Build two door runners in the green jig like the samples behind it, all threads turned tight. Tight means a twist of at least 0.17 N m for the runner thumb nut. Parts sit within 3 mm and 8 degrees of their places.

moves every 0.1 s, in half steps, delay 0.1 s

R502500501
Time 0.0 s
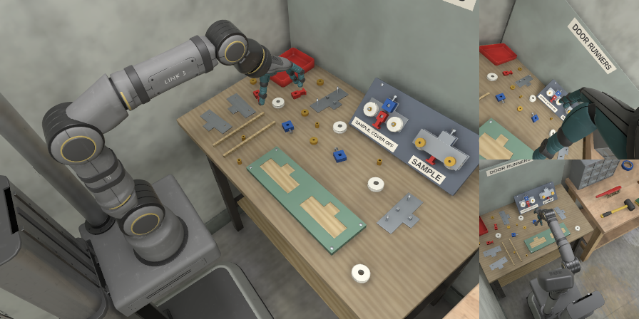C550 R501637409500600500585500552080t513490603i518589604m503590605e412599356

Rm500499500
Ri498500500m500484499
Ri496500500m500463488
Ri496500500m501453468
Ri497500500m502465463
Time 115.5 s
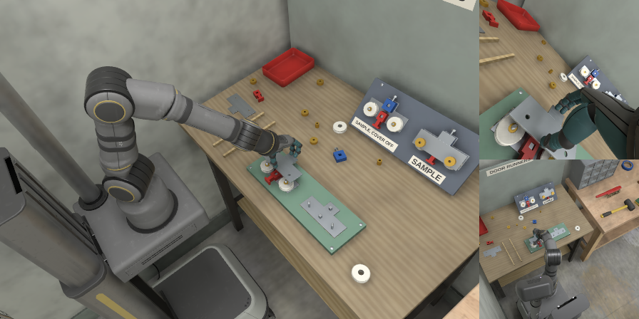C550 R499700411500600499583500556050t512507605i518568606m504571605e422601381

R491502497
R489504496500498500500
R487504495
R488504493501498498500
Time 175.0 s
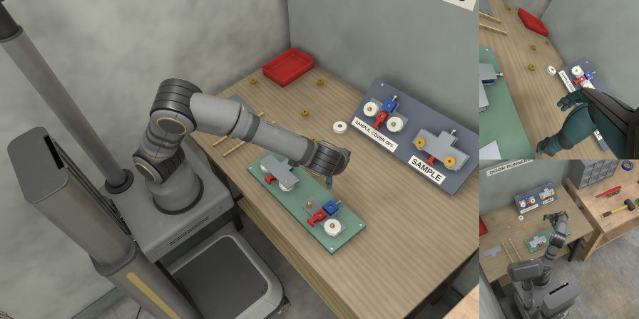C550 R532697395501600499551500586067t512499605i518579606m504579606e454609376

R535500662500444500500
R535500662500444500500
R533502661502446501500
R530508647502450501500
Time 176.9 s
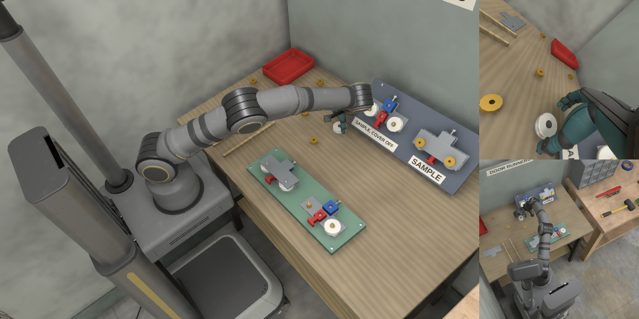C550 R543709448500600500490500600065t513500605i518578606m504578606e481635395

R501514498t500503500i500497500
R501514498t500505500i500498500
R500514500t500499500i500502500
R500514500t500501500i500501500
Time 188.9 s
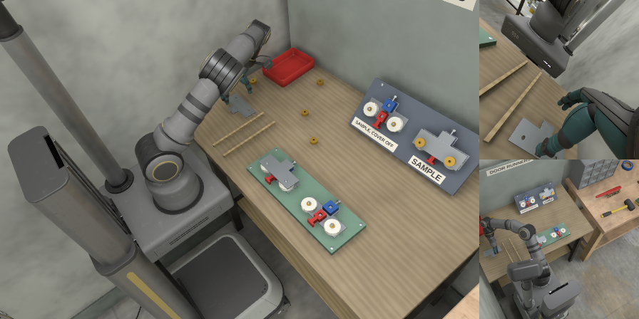C550 R464700482499600500410499455072t512497605i518582605m503582605e468630425

R493552514
R499530504
R500514500
hold
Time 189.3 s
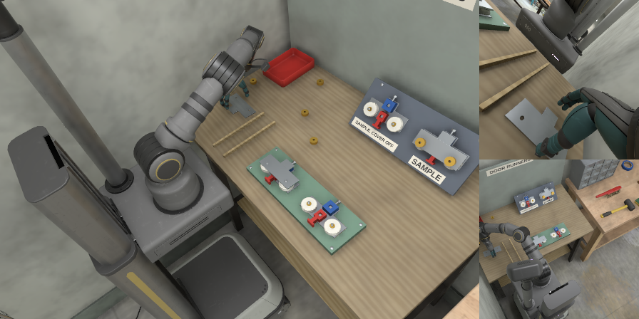C550 R462709487500600499416500446072t512497605i518582605m503582605e468637432

hold
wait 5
R501498498
R501498496
hold
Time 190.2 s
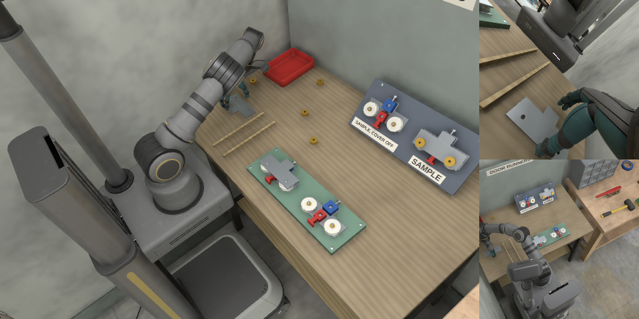C550 R462710487500600500416500446072t512497605i518582605m503582605e468637432

hold
hold
R501504498
R501510498
R501518498
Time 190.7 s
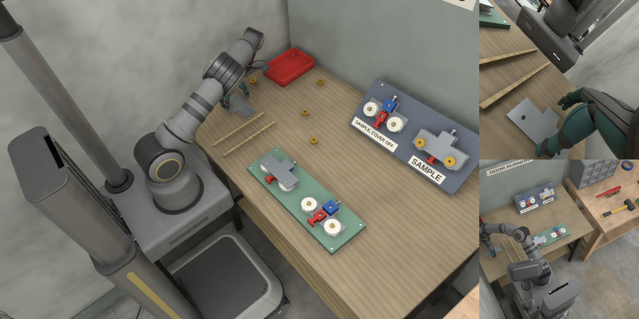C550 R462710487500600500416500446072t512497605i518582605m503582605e468637431

R503522499
R503522499
R502516501
R500510500
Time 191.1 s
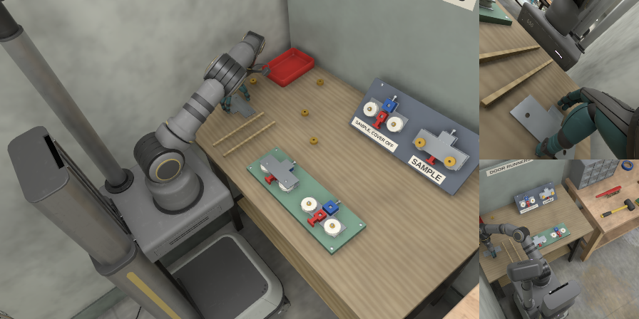C550 R462714487500600500416500446072t512497605i518582605m503582605e468638432

hold
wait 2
R501498498t500505500i500496500m500495500
hold
Rt500504500i500496500
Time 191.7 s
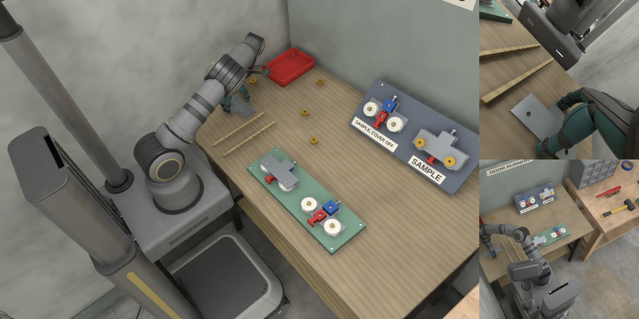C550 R462715487500600500416500446067t512499605i518580606m503580605e468639432

Rt500504500i500496500m500495500
Rt500499500i500496500m500495500
R501498498t500499500i500496500m501500500
Rt500507500i500498500m500499499
Rt501510500
Ri500498500m500498500
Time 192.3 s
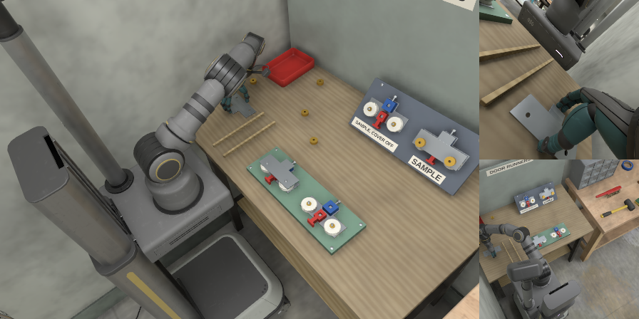C550 R462714487500600500416500446060t512502605i518575605m503575605e468639432

Rt500507500i500496500m500497500
Rt500506500i500495500m500496500
Rt500507500i500494500m500495500
Rt500508500i500494500
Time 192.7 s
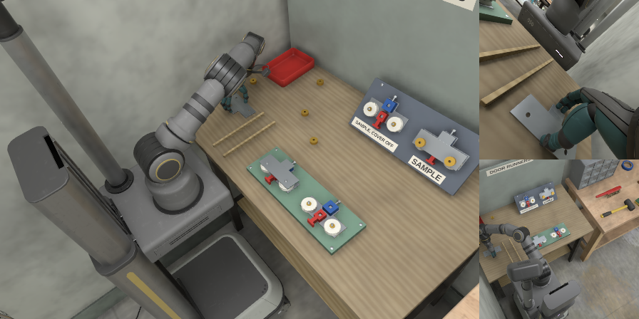C550 R462714487500600500416500446052t513508604i518572605m503573605e468639432

Rt500509500
Rt500510499i500495500m500495500
Rt501511499i500494500
Rt501512499m500494500
Rt501514499i500493500
hold
Rt501516498i500491499m500493499
hold
Rt501518498i500490499m500492499
Rt501520497i500489499
hold
Rt502522497i500488499m500491499
hold
R502496501t502524496i499486498
R502484501
R502462501t502526495i499485498m500490498
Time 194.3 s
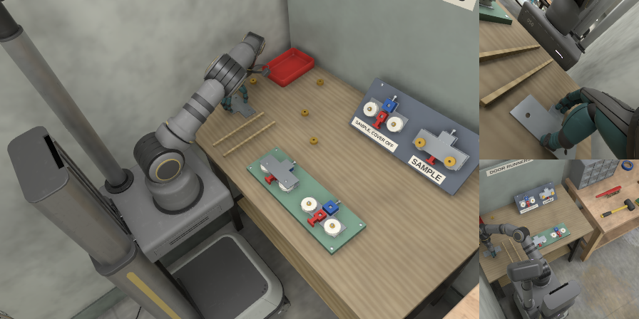C550 R462714487500600500416500446051t512508605i518570605m504573605e468639432

R501434498t502527495i500484498
R505420491502506501500t502528494m500489498
R513416477500516500500t502530494i500483498
R525432454500534500500
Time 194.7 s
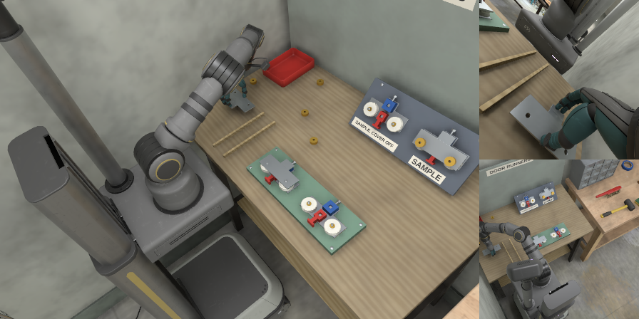C550 R462706487500600500415500447050t512508605i518570605m504573605e467635430

R540456425500556500500
R553478402500576500500
R563490385499590502500
R568496378499596502500
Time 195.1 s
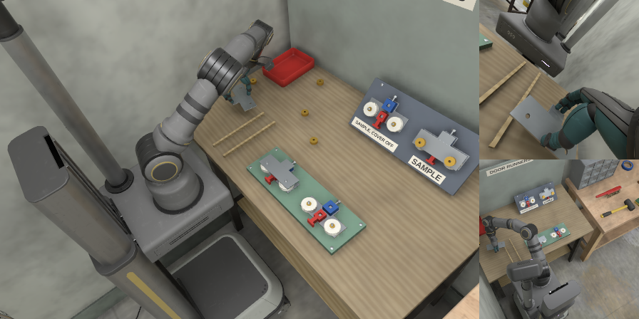C550 R468697477500600500404501471050t512508605i518570606m504573605e468624417

R569498374500600500500
R570498372500600500500
R570498372500600500500
R572498373499600502500
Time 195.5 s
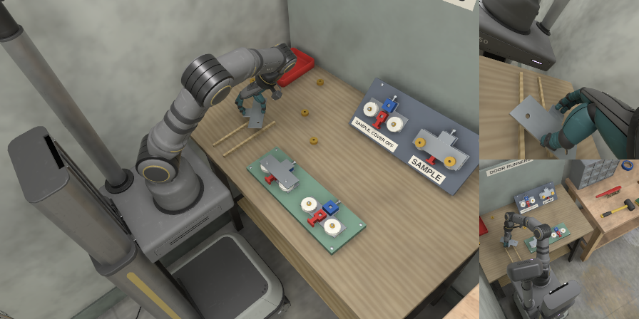C550 R479697457500600501404500527050t512508605i518570606m504573605e463613397

R571500375500598500500
R571500375498598499500
R569498374498598499500
R569498374498600499500
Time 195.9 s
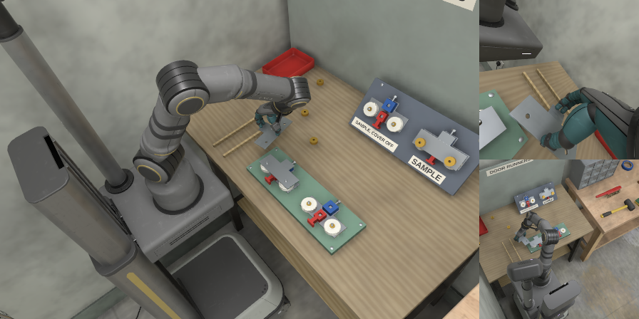C550 R491697436500600501434500575050t512508605i518570606m504573605e454607386

R569498374500600500500
R571498375500600500500
R571498375500598500500
R571498375498598499500
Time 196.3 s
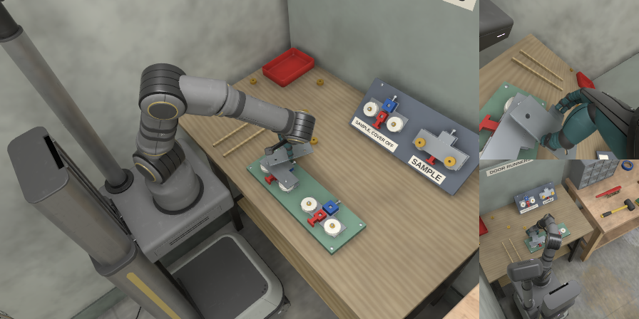C550 R502697415500600500485500599050t512508605i518570606m504573605e446604382

R569498374498600499500
R569498376498600499500
R569498376500598500500
R564498387500590500500
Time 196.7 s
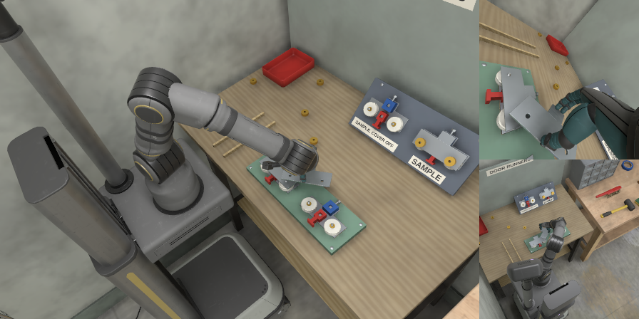C550 R514697394500600500541500591050t512508605i518570606m504573605e444604379

R555500403498578499500
R540502431498556499500
R526504458498534499500
R513510481
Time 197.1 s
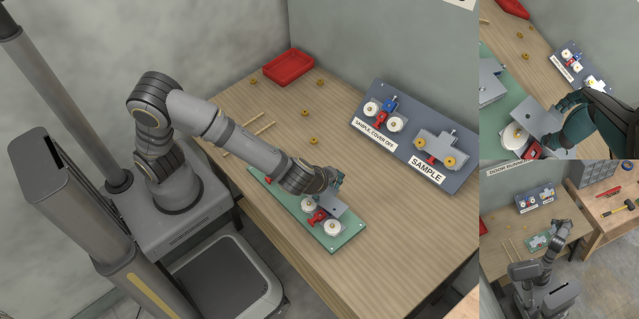C550 R523697377500600500578500562050t512508605i518570606m504573605e444604377

R506516494
R502516501500502500500
hold
hold
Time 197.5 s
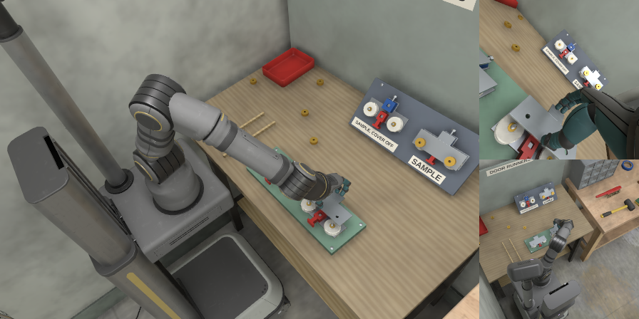C550 R525699374500600500582500557050t512508605i518570606m504573605e445605376

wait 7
R501500503
hold
hold
hold
R500498500
R496500499
R493502495
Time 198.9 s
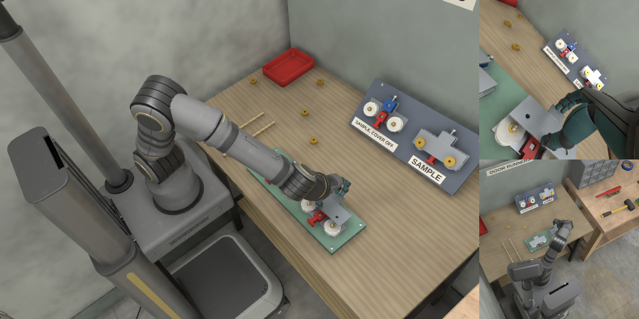C550 R525700375500600500582500557050t512508605i518570606m504573605e446605376

R489502494
R489502494503502499500
R488502493
R489504494
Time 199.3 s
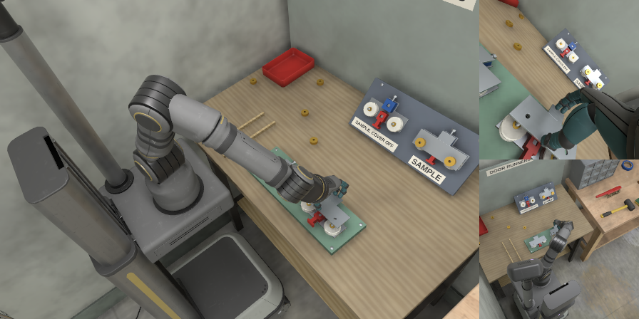C550 R523701374500600500583500556050t512508605i518570606m504573605e445605375

R492508497
R498510499
R500510500
R500510500
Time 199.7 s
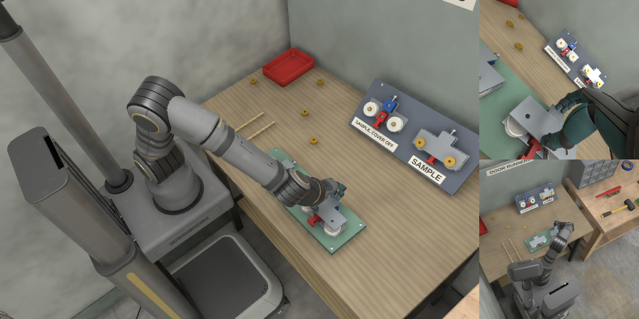C550 R522702373501600501583499556050t512508605i518570606m504573605e444605375

R500510500
R500512500
R502512501
R502512501
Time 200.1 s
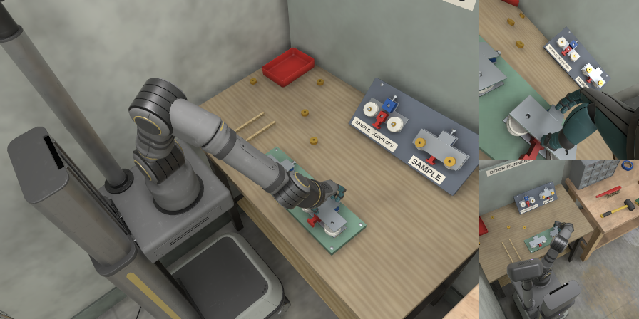C550 R522704373501600501583499556050t512508605i518570606m504573605e445606374

R501512503
R499510502
hold
R502498501
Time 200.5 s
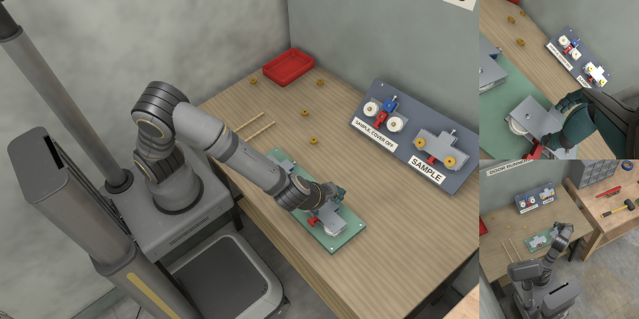C550 R522706373501600501583499556050t511508605i518570606m504573605e446607373

R500498500
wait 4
Ri499483497
Rt503525495i499486498m500491498
Rt502511500i500496500m500498500
Rt501495500i500507500m500506500
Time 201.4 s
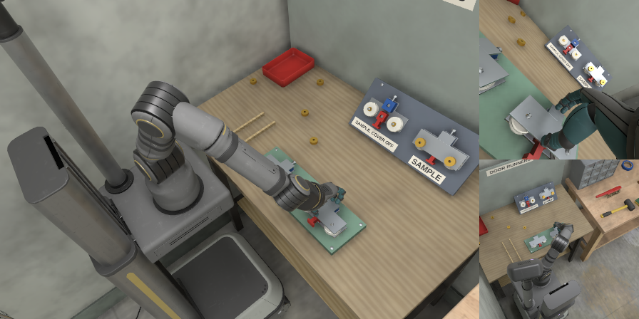C550 R522706373500600501583499556050t511508605i518570606m503573605e446607373

R502496501t501490500i500511500m500508500
Rt501487499i500511499m500508500
R502496501t501490499i500505499m500504500
R500490500t500497500m500501500
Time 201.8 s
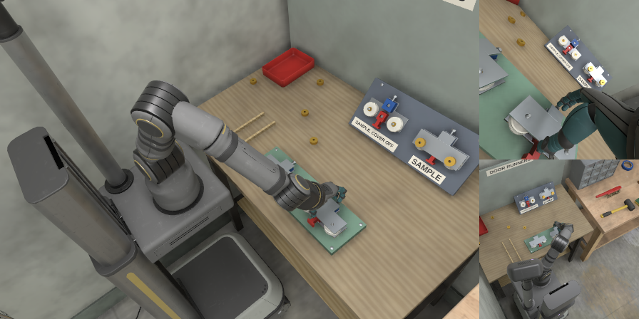C550 R522706373500600501583499556069t512499605i518580605m503581605e446607373

R499480502
R499468502t500502500
R501458503
R502460501
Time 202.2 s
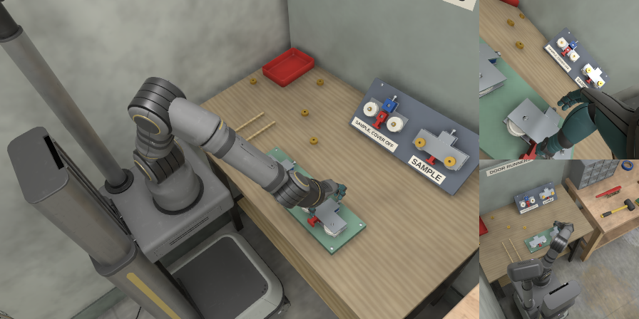C550 R521702373501600501583499556070t513498605i518581605m503581605e445606374

R502466501
hold
R500490500
hold
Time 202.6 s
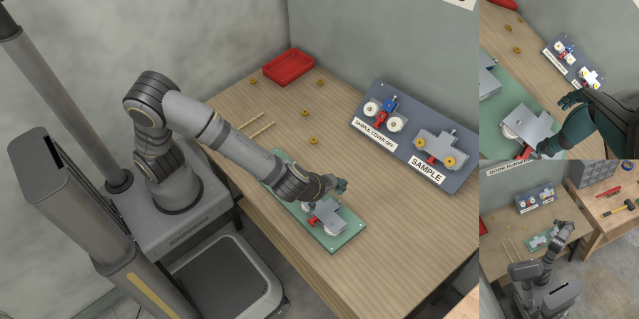C550 R522697373501600501583499556070t513498604i518581605m503581605e442604377

hold
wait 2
Rt500499500i499501500m500495499
Rt500496500i498504500m500477493
Rt500493499i496507499m501460475
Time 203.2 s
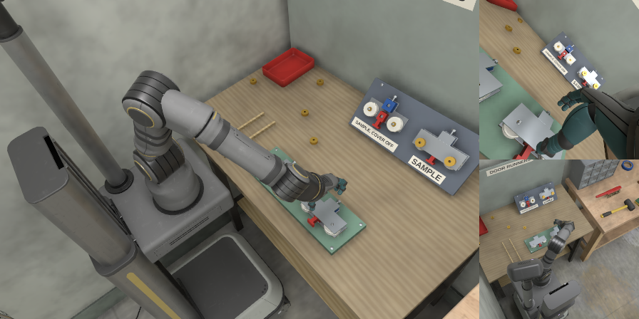C550 R522697373500600501583499556069t513498604i517581605m503577605e442604377

Rt500493499i496506499m502464462
Rt500495499i497504499
hold
Rm500498494
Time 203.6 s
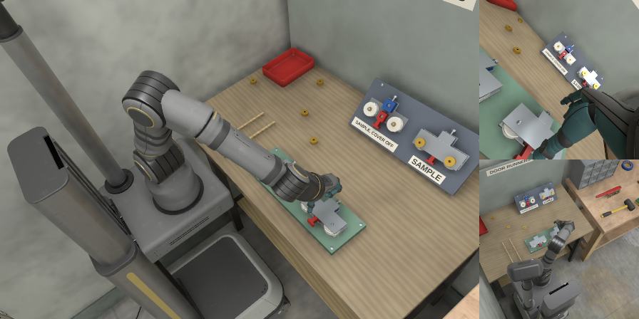C550 R522697373500600501583499556060t513490603i513589604m505537568e442604377

Rm500500496
R501500503t500507501i500497501
R503500516t500510499i500492501
R506500536500504500500t500513494i500487495
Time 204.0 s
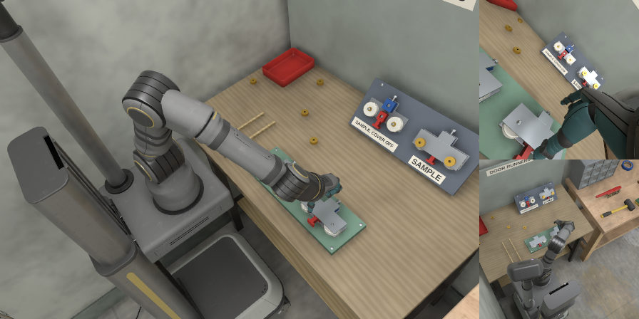C550 R522697373500600501583499556056t513494604i513587604m505537563e442604377

R509498574500508500500t500513488i500486489
R512498609500512500500t500510488i500489487
R514500641499514502500t500504497i500498498
R515500659499516502500t500507498i501493499m500500498
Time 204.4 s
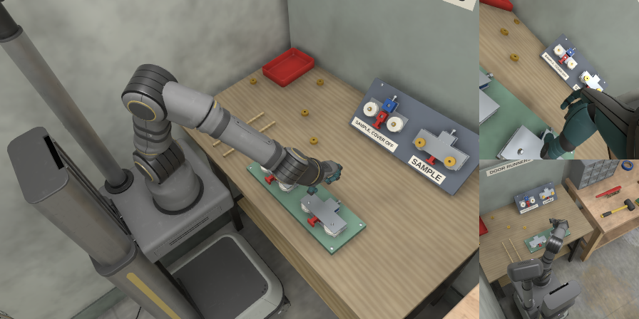C550 R523697386500600501585499552031t513509593i513570594m505537563e441603381

R518500668500518500500t500502497i500498497m500500499
R517498670500518500500t500505498i500495497m500500499
R518498668501518498500t500497499i500504498m500500501
R517498664501518498500t500498499i500501499
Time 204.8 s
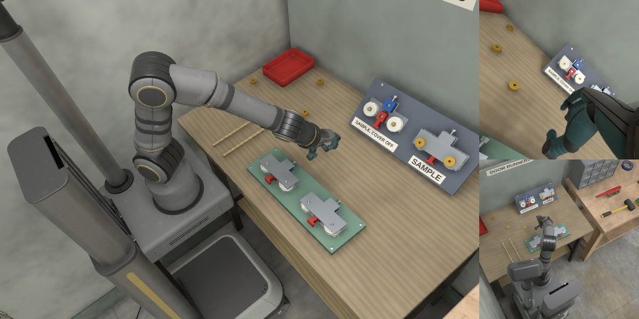C550 R526697412499600500590501543025t513513591i513566592m505537561e442602389

R517498664501518498500i500501499e520512584
R515498663501518498500e519518594
R516498666500518500500e515526605
R516498667501518498500
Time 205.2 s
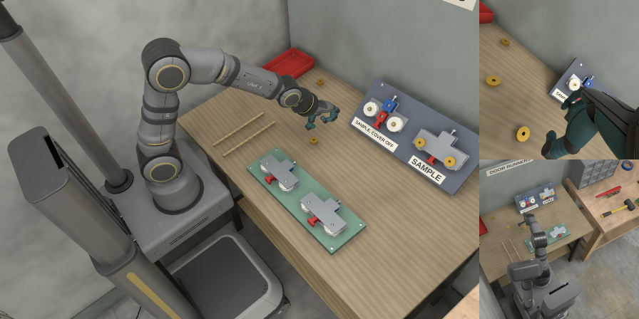C550 R528697439499600500594501534028t513511591i513567591m505537562e446603402

R516498672501518498500
R515498674501518498500
R515498676501518498500
R515500674501518498500
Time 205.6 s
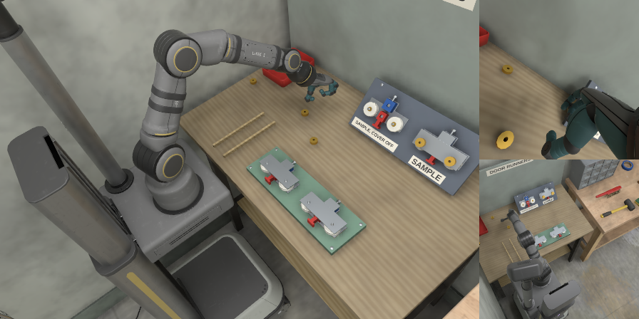C550 R531697467499600500597501524028t513511590i513567591m505537562e448610421

R516508667501518498500
R514522654500518500500
R512544626502514501500
R508566590
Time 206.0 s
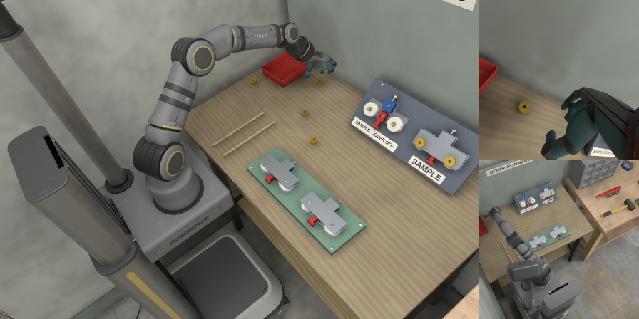C550 R534699494499600499599501513028t513511590i513567591m505537562e451625438

R504572553503504499500
R502562524
R501540509
R502520501
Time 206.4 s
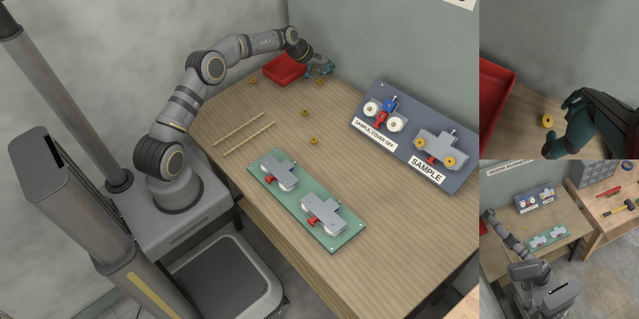C550 R535710503500600499599501511028t513511590i513567591m505537562e455640445

hold
hold
hold
hold
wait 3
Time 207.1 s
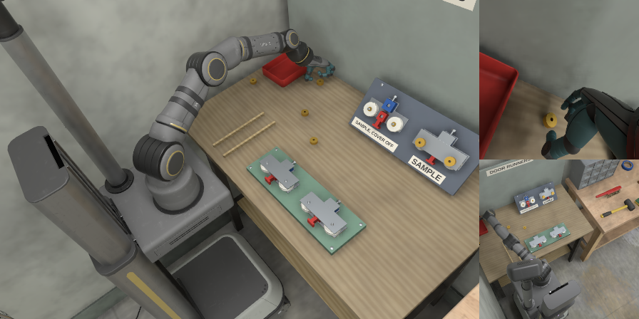C550 R535712503500600500599500511028t513511590i513567591m505537562e455642445

hold
R501498498
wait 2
R503504499t500503500i500497500
R504510501t500505500i500495500
R504518501
R504522501t501504500i501495500
R503522499i501495500
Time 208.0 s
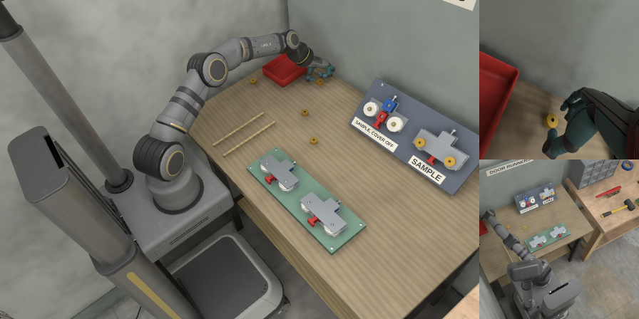C550 R535713503500600500599500511022t513515590i513563591m505537562e455643446

R503518499i501495500
Rt500501500i500495500
Rt500502500i500495500
Rt500504500i500495500
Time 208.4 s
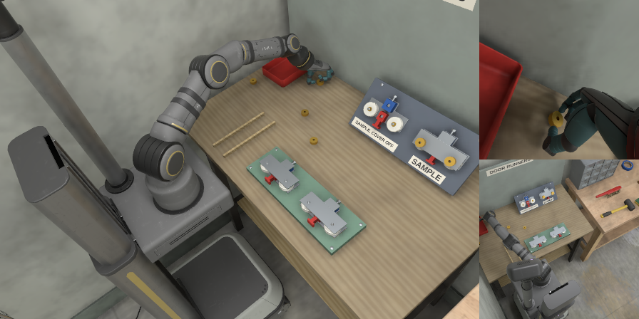C550 R535716503500600500599500511017t514517591i514557591m505537562e456645446

Rt501504500i501495500
Rt501504500i500499500
Rt500502499i500498499
Rt500504498i501495497m500500497
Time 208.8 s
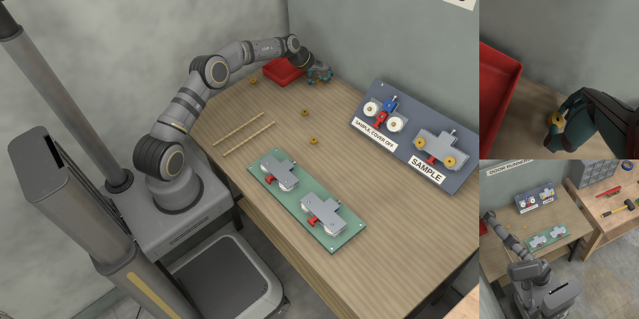C550 R535716503500600500599500511012t514520591i515554592m505537562e456645446

Rt500506497i502492496
hold
Rt500507498i502491496m500500497
R501492498i501490496
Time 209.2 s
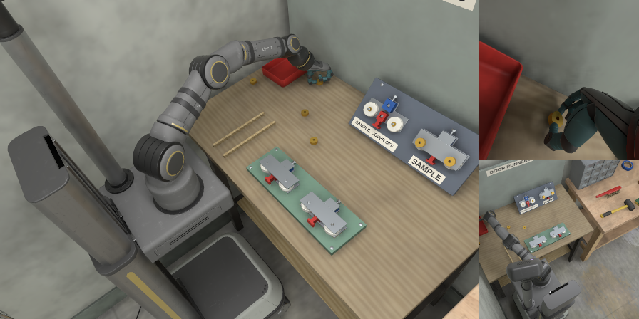C550 R535716503500600500599500511011t515522590i515554592m505537560e456645446

R501480498m500500497
R501456498
R501430498m500500497
R498410495
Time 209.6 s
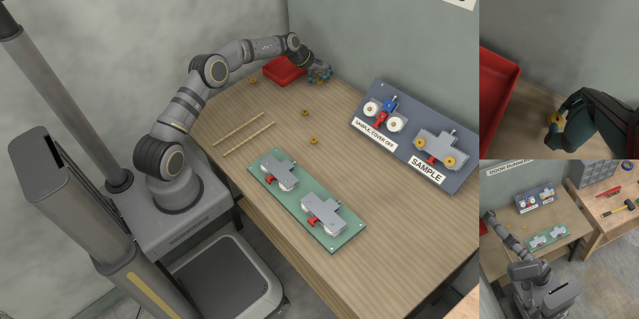C550 R535714503500600500599500511010t515522591i515554592m505537556e456643446

R490400488
R475396474t499507497m500501498
R458394457
R451392452
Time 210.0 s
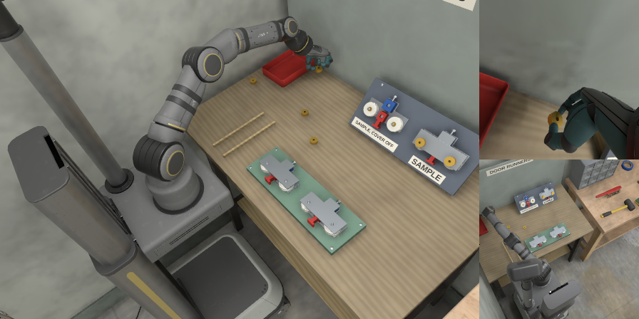C550 R534699502500600500599500511010t515522591i515554592m505537554e453634443

R457394459
R474394471
R488396485
R496396494
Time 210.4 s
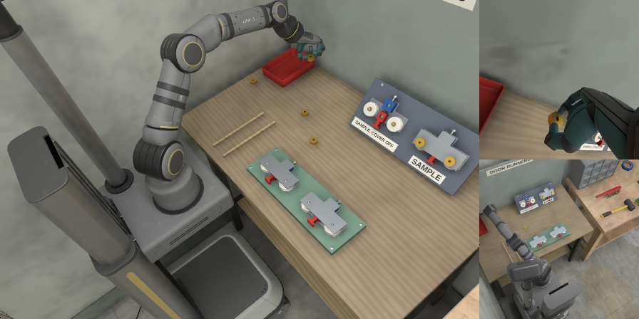C550 R527681495500600500599500511011t515522591i515554592m505538553e445620436

R499396497
R501406498
R501426498
R501450498
